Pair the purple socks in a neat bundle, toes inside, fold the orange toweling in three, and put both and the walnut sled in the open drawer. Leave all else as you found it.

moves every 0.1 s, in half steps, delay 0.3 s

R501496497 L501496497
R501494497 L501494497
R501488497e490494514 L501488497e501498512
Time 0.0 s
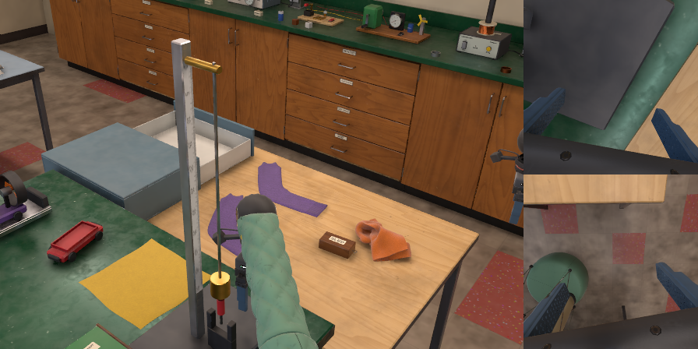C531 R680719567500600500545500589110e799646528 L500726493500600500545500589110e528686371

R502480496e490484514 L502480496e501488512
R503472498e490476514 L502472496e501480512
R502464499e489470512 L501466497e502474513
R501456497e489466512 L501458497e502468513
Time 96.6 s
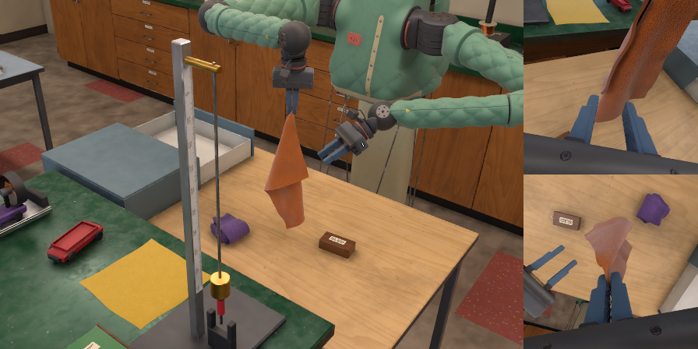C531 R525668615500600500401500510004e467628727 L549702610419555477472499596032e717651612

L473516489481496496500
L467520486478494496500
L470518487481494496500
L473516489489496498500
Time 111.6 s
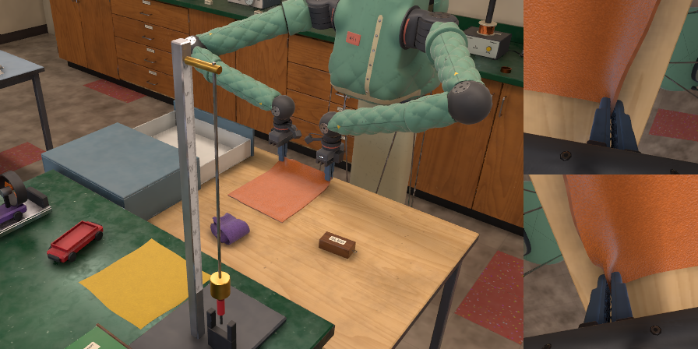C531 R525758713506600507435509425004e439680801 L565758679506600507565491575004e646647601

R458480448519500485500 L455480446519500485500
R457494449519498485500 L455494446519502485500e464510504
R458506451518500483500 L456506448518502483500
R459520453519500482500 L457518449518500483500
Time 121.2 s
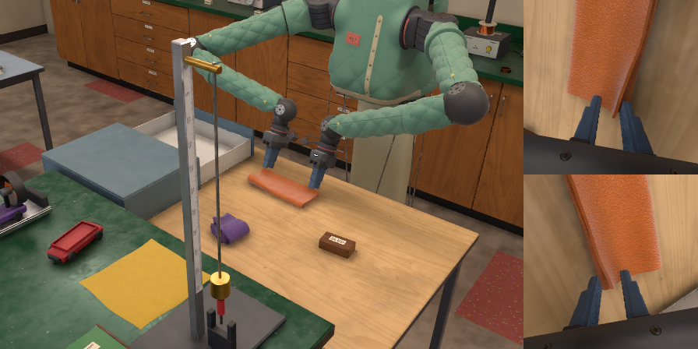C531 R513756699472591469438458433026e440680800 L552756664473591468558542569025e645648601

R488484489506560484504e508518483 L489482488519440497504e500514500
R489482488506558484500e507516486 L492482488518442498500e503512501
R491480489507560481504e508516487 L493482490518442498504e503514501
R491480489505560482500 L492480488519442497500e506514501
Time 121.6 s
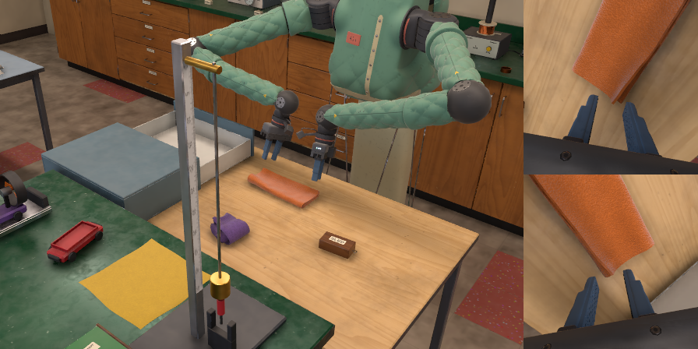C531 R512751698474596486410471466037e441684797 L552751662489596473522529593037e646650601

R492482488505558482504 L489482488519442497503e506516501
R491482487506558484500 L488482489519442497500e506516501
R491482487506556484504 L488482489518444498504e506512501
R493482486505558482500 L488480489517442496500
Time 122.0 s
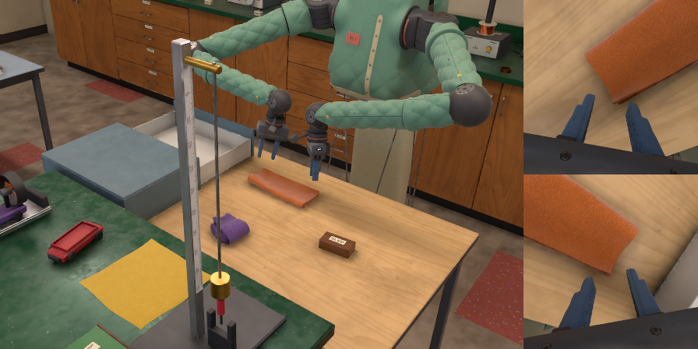C531 R510748695483598498402483504045e442687796 L550748660500599483485517597044e648653601

R493480486505558482504 L489480491517442496504
R493480486505558482500 L487480492519442497500
R495484489506544487500 L490486492516456499500
R497492495503520493500 L496492498507480500500
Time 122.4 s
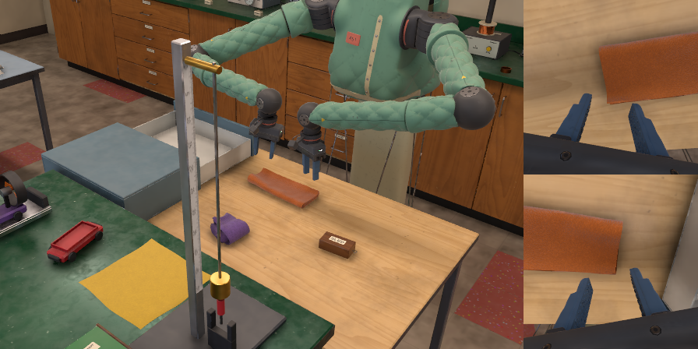C531 R507744692497600507411495545053e444690796 L547744657507600498445506583052e650655601

hold
hold
hold
R500528500493498500500 L503528501500498507500
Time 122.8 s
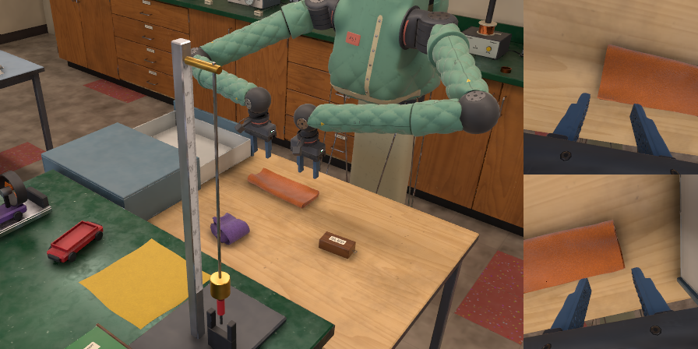C531 R506742690508599509425500567053e444692797 L545742656508599509425500566052e653657601

R497558499484498498500e506524527 L502560499500498514500e515536504
R496570501483498497500e507528536 L502572499499498517500e518542505
R494568502482500495500e508530538 L500568500501498519500e518544509
R497570502482498495500 L500570500501498519500
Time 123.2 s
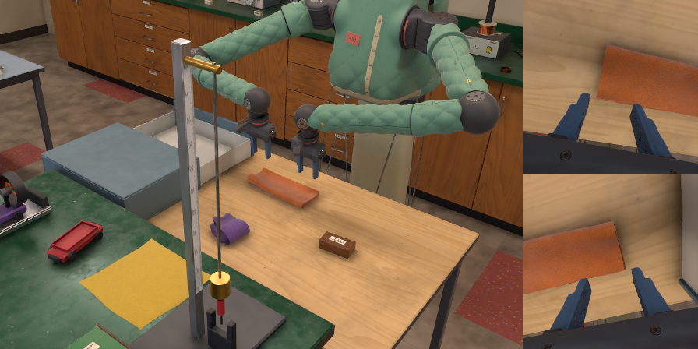C531 R506747690508600506425502566053e445695800 L545747656504599509425497566052e655660601

R497564502483498497500 L501564502501498516500
R498546501 L501546502501498509500
R502526499496500501489 L501526502499498503489
R503510498 L499512503
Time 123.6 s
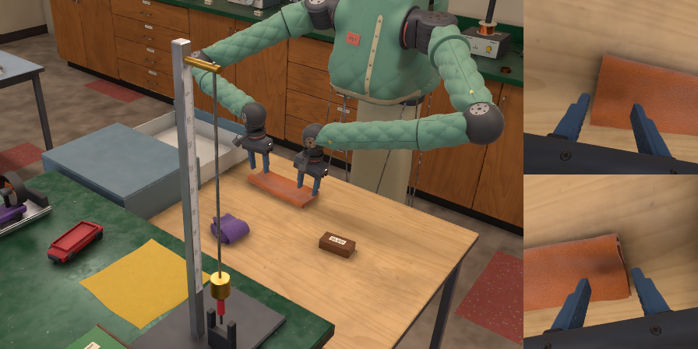C531 R505762690511599493424513564053e447701809 L545762655491599510425487564052e661670602

R507502496500500500479 L496504505498500501479
R508502494500500500500 L493502507
R507502496500500500490 L496504505500500500490
R508502497 L494504506
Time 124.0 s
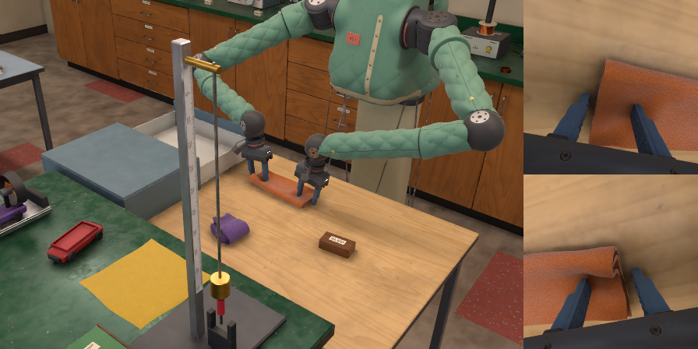C531 R505767689511599490424515563038e448703809 L545767656488599510424485564038e660672603

R508504497501500502490 L496504505499500498490
R509504496501500502490 L494506506499500498490
R508506497501500502492 L496508505499500498493
R508506494500500500493 L496508508499500498493
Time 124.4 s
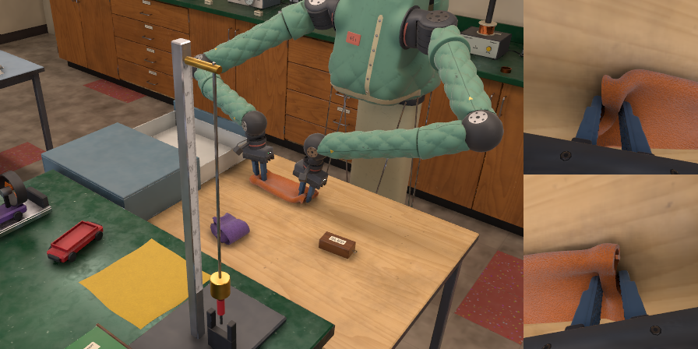C531 R506767688512599489424516563016e448703808 L543767657487599510425484564016e659673603

R508506494502500499494 L494508509499500498494
R508506497502500499493 L496508508500500500494
R504506499500500500493 L498510504500500500495
L499508503500500500495e488502501
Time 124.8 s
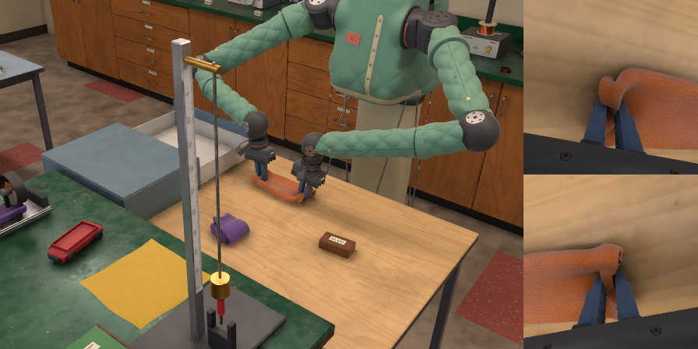C531 R508767687512599490424516563014e448704806 L541767658488599510425485564009e657673603

hold
hold
hold
hold
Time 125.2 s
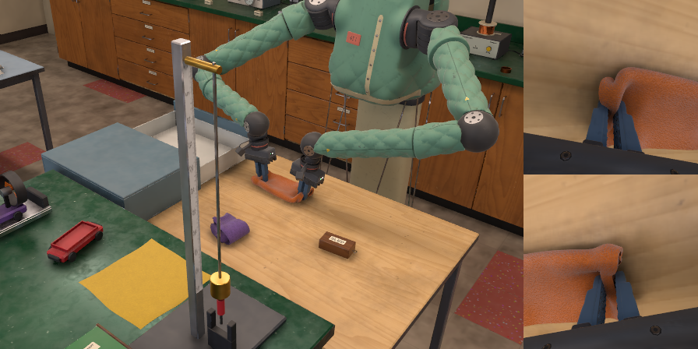C531 R508767686512599489424516563013e448704806 L541767658488599510425484564009e656673603

hold
R501480504 L496482508
R496452508 L491456511
R491438511e486468500 L487440516
R488432515 L484432520
R478422524 L474424527e462468497
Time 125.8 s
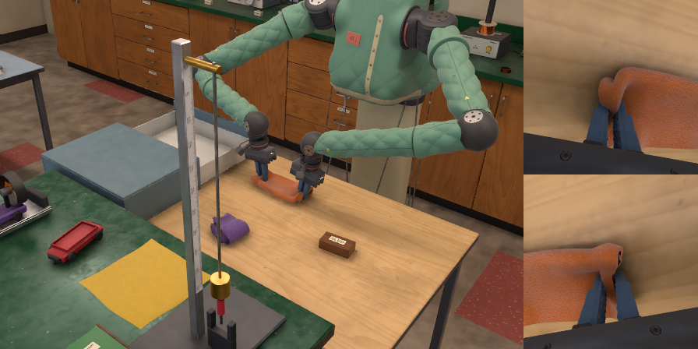C531 R508765687512599489424516563013e447702807 L540764659488599510425484564008e656671603

R467418534 L466420532500498500500e450464497
R456420539500498500500 L458418538
R453426541 L451424545500498500500
R443438548503498501500 L442436550
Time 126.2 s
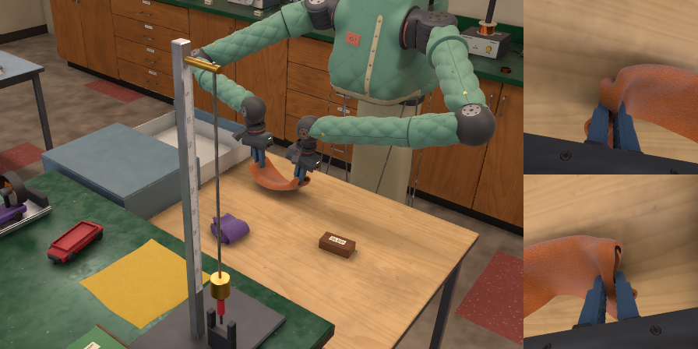C531 R503749691512599489424516563013e443693813 L535750663488599510424484564008e649663602

R439454553 L439456553
R432472557 L435474558e407498519
R427486560 L428486562e398500524
R425494564e501464581 L425492567
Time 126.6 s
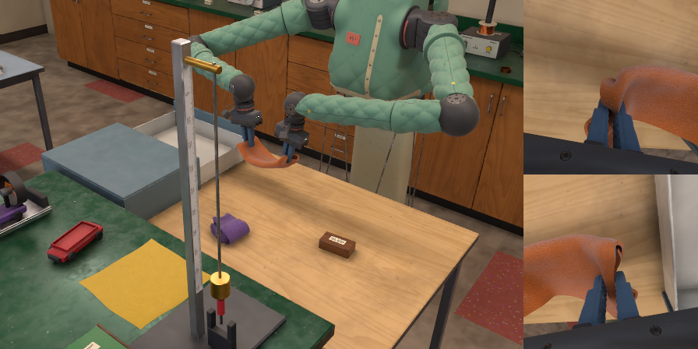C531 R492735700511599490423515562013e440683826 L524735673488599509424485563008e634660603

R423496565 L425496567
R423496565 L426498566
R422498567 L425500567
R425496564 L423498565e404510547
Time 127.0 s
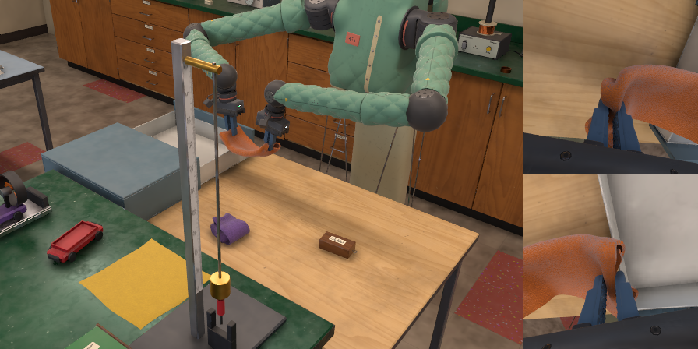C531 R475732714512599490423515562013e441675845 L508733687489599509423485563008e612659610

R423496565 L423496565
R423498565 L425496564
R423496565e515468552 L426498566
R422496564e515468548 L423498568
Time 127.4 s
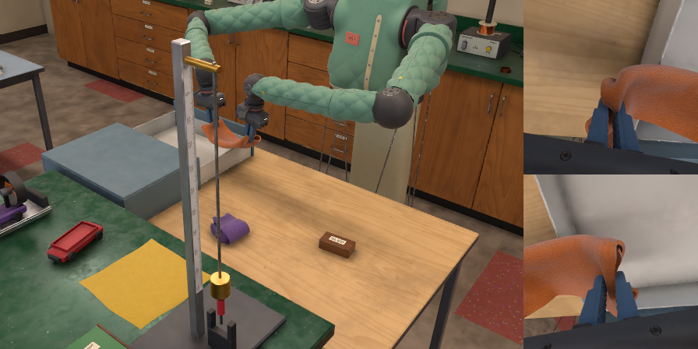C531 R458732729512599490423515562013e444668862 L490733702488599509423485563008e592661620

R424498563e515476541 L425498567
R433514559e513488530 L433512559
R444526547e509494521 L446526548
R460544534 L461546535
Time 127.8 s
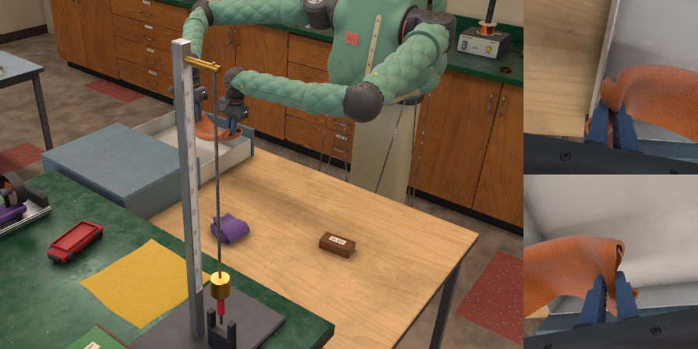C531 R440732743512599490423515562013e449660875 L473733717489599509423485563008e574663633

R474560522 L472560523
R482572517 L481574515e475546538
R484574513 L489576512e480546535
R492566510 L494566509e487544530
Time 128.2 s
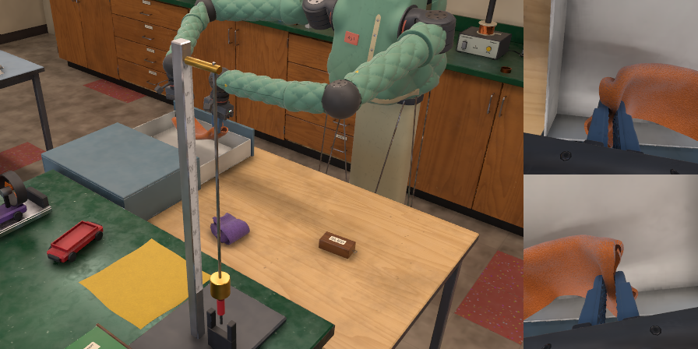C531 R429741753512599490423516562013e451659878 L462741727488599509423485563008e565669643

R499552506 L499554506e491538526
R501544502 L501544502
R503538501 L503538501
R503522501 L502522499
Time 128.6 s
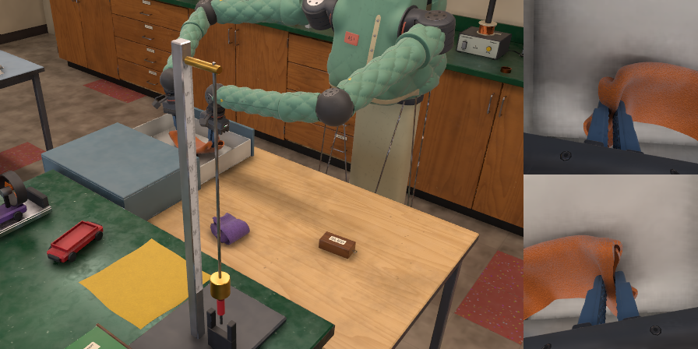C531 R426756755512599490423515562013e451663877 L459757729488599510423485563008e563677648

hold
hold
hold
R496496505500500500512 L511500495499500498518
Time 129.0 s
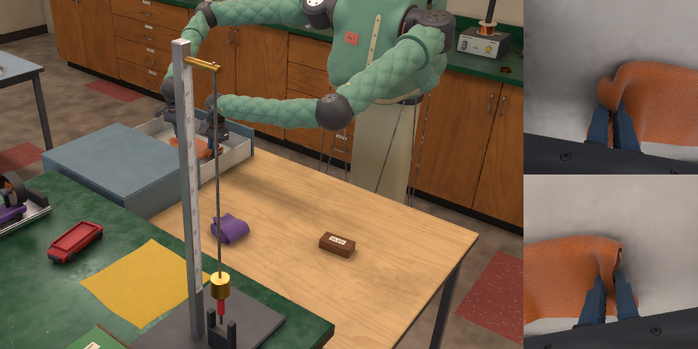C531 R426763755512599490423515562013e450665876 L458763729488599510424484563008e564680649

R488492511500500500537 L517498489499500498540
R487490513 L520496487500500500540
R489484512 L520486487500500500527
R492452510501498502500 L516448492496500498500e496472493
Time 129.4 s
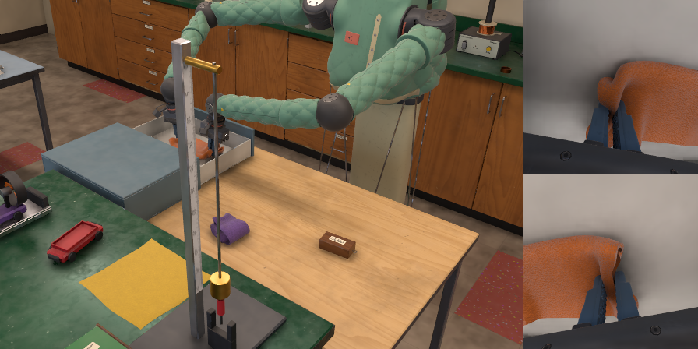C531 R425763756512599490423515562013e451665876 L459763728488599510424485563013e565680647

R494418506503500505500 L509410496495500496500e483446497
R499404503506500508500 L504392499493500490500e474434505
R506402498508500512500 L504390499490500485500e467432515
R510412493512500514500 L512406492488500486500
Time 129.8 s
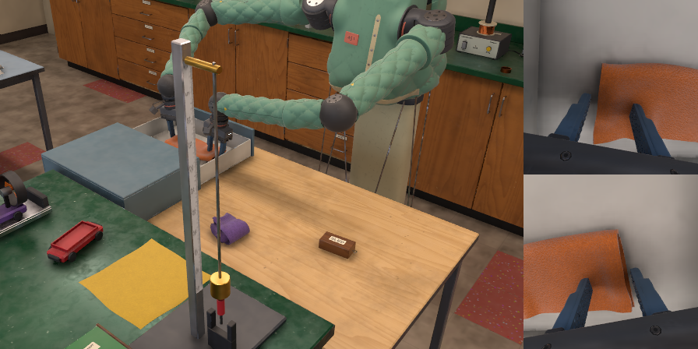C531 R422756758511599491423514562050e451661879 L462756726489599508423486563050e566674644

R514420481511500512500 L524424479489500488500
R523442463507500507500 L543452457
R533460449505500504500e478516450 L558474440e544486454
R544476432 L572488428e561492443
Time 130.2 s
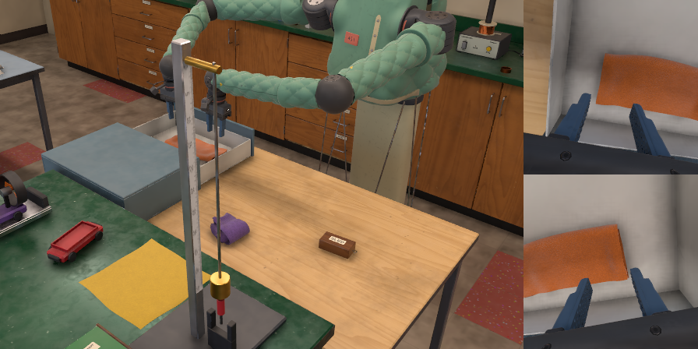C531 R423737757502600497422503563050e451658879 L464735724498600501423498563050e563659643

R549486422 L577494425e564498445
R552494420 L577500425e568504447
R551494421 L573498422499502498503e570502451
R551496421 L570502425499514498500e568498455
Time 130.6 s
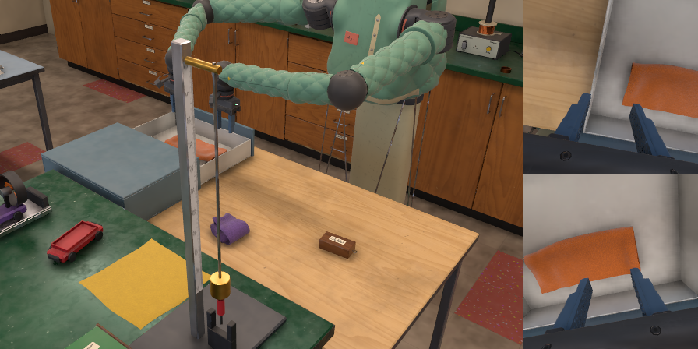C531 R430730745500600500422500563050e446662868 L477730711499600500423500563050e576656630

R549494419 L563504425500526500504e568494457
R551494418 L558506425500534500500
R551494418e486530406 L557504423502536499503
R551494418e489524404 L554504423501536497500
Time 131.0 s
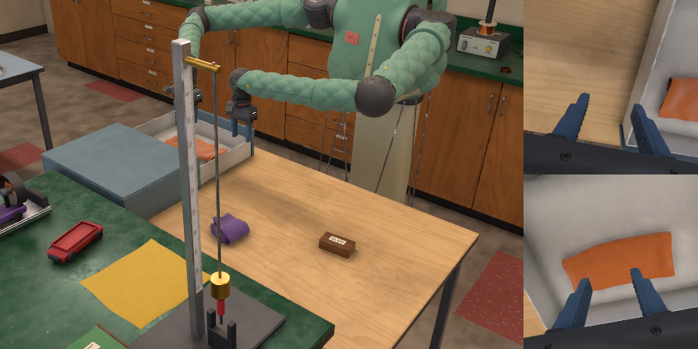C531 R441729725500600500422500563050e441669851 L493731692499600499429500571058e593654618

R551494418 L554506423499538498504
R551496421 L556508425500538500500
R548494420 L554508423500536500504
R547496418 L554508423500536500500e563494480
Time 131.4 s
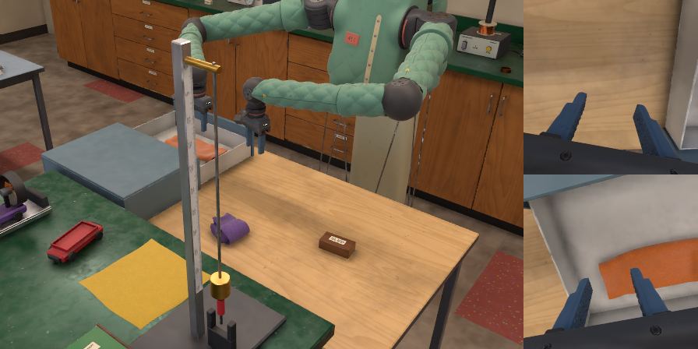C531 R452728707500600500422499563050e439675832 L504733675500600500452500588065e610653610

R544498418498500501503e505520403 L554506426500536500504
R539500418e510516402 L554506426500536500500
R537502415500502500512e514520399 L554506423500538500503
R533508413500504500500e517522400 L556508422499538498500
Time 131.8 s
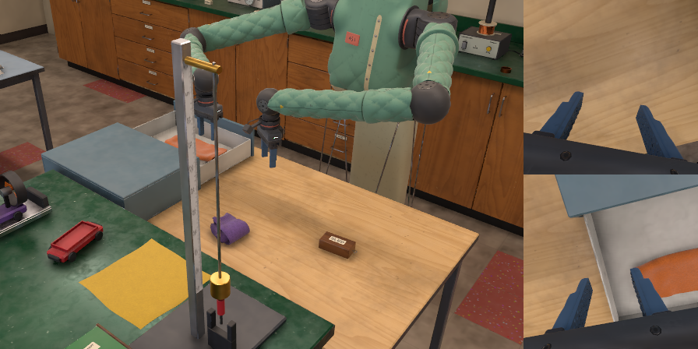C531 R460728691500600500422500563050e439680813 L514735660500600500475500597073e627651604

R529508413498504501508e519516403 L554506423497536499504
R523510412498504501500 L553506424498536501500
R521514412498504501508 L556506425500536500503
R519516413500504500500 L554508426500536500500
